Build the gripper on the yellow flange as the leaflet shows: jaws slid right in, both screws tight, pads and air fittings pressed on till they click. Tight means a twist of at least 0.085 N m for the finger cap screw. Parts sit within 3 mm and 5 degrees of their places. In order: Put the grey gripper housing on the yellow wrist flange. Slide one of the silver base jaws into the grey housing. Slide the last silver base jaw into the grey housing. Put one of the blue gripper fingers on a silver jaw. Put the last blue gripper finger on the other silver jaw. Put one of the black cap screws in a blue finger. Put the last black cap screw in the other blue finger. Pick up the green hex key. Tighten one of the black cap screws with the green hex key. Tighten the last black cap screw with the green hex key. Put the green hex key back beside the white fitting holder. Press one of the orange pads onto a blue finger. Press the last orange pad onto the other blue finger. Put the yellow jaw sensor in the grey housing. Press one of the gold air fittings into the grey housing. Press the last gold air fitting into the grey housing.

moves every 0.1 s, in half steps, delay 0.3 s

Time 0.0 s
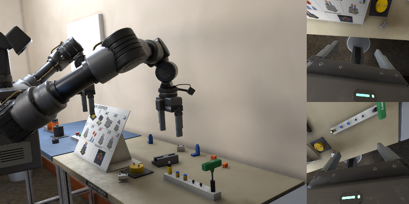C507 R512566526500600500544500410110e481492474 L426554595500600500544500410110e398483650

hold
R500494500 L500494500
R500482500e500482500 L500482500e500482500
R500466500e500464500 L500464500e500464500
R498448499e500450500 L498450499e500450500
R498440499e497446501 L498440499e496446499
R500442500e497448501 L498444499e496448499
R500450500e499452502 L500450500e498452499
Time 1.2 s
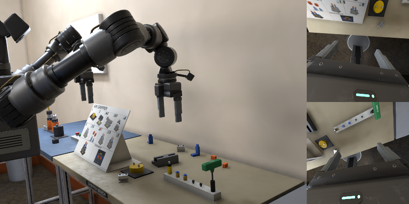C507 R512552526500600500544500410110e481479474 L426540595500600500544500410110e397470649

R500482500e505476497 Le506476502
hold
hold
hold
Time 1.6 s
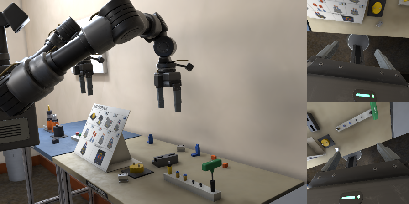C507 R512544526500600500544500410110e481471474 L426532595500600500544500410110e398461649

hold
hold
R498498499 B500500497
B502500488
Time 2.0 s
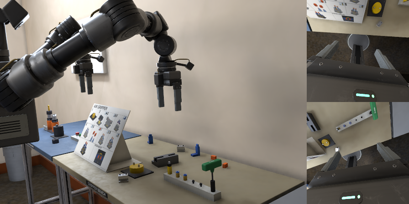C507 R512544526500600500544500410110e482470474 L426531595500600500544500410110e398460650

B504500474
R501500496 L503500497 B506500459
L505500495 B507500447
B509499437
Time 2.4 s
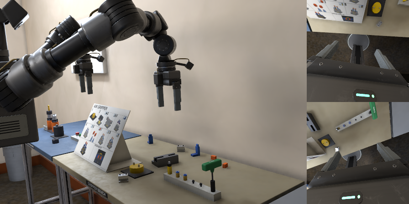C507 R512543525500600500543500410110e481470472 L427531594500600500543500410110e400460649

R499500496 B510499430
B510499425
R500500498 B511499421
B511499421
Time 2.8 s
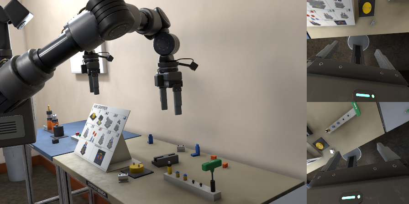C507 R512543503500600500530500404110e474469456 L438531584500600500530500405110e419460642

L500498498 B511499424
B510499430
R498498502 B509499437
B507499448
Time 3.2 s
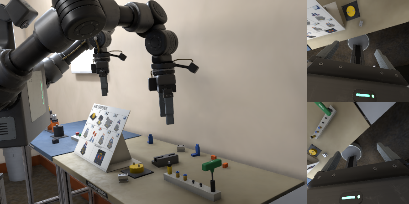C507 R507543470500600500508500400110e459470432 L452531566500600500508500400110e446460627

B505500461
R499498504 L497500505 B504500475
B502500488
R502498506
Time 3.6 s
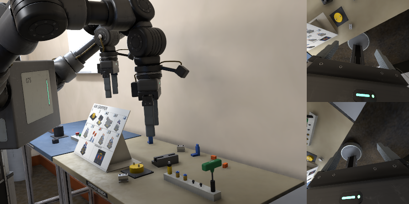C507 R496543444500600500490500401110e442470416 L461531548500600500490500401110e465460610

hold
hold
hold
hold
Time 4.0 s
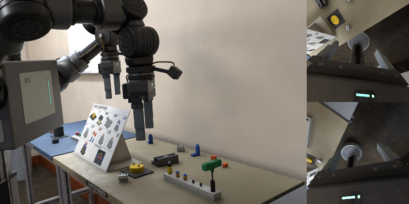C507 R493543438500600500485500401110e438470413 L462531543500600500485500401110e470460605

L500500500
hold
R501500502
hold
